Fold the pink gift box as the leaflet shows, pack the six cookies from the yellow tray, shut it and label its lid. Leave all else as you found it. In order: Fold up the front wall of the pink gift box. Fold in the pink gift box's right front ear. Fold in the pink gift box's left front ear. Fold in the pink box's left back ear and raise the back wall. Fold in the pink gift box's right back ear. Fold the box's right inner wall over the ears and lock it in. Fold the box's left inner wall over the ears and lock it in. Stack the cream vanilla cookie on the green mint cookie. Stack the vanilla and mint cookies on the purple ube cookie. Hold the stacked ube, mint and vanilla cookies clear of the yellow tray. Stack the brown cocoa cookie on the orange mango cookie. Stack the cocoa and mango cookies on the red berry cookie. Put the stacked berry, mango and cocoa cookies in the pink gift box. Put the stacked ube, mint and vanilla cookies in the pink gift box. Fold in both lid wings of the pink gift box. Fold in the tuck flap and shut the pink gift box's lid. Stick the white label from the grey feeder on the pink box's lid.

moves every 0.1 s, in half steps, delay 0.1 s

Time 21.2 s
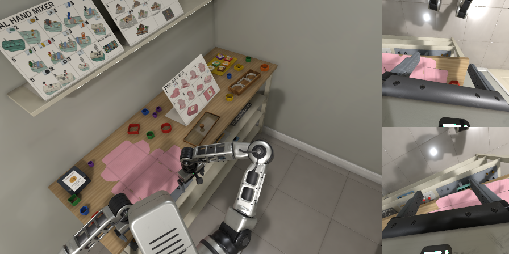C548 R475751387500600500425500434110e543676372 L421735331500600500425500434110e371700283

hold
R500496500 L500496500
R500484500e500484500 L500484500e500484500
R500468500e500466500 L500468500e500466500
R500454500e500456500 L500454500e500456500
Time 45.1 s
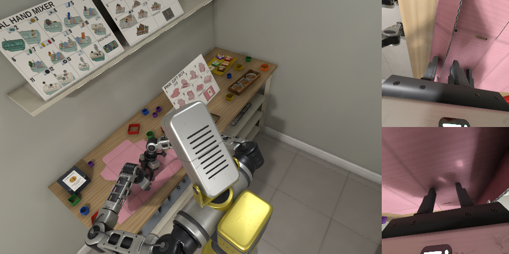C548 R408781414468588464574500433046e497726434 L412772396506599515425494566033e394714317

L515524452494502492500
L517526453497500497494e492506460
L511528461
L503524476500500500489
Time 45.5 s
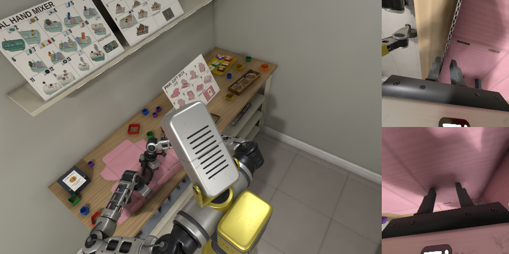C548 R408781414468588464574500433046e497726434 L416776386511599512426500567023e393716311

L499516489
L497512497500500500488
L496514501
L501524496
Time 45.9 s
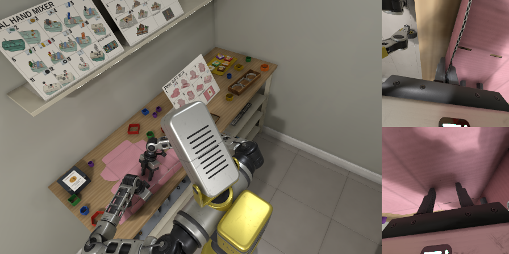C548 R408781414468588464575500433046e497726434 L415778385510599513426499567003e393716308

L501526496
R502520501
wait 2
R529490514511502489500
R555460528520502479504
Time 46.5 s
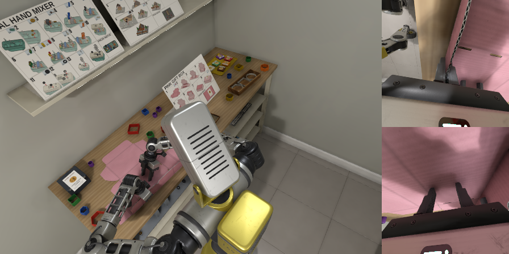C548 R408781414468588464575500433046e497726434 L415778385510599513426498567003e393717308

R563430536525502478500
R567426535525500478504
R568434533522500479500e525444536
R572446526517500482500e531454531
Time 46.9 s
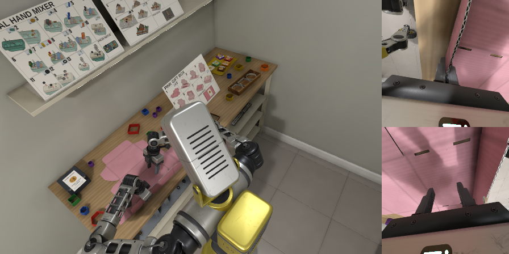C548 R421769420481596480574501433052e502718441 L415778385510599513426499567003e393717308

R585466507510500488500
R602484491
R611494481
R612496479499500498503
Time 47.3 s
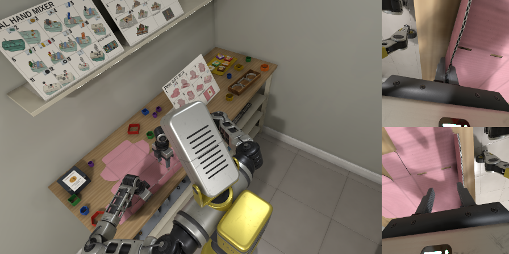C548 R439762422489599489574501433052e514712448 L415779385510599513426499567003e393717308

R610496477
R603502481
R564534493
R517564507
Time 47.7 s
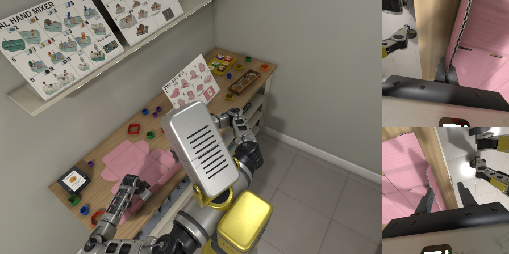C548 R462761418489599489574501432055e534712451 L415779385510599513426499567003e393717308

R480564526
R460544541
R446528537
R435520523
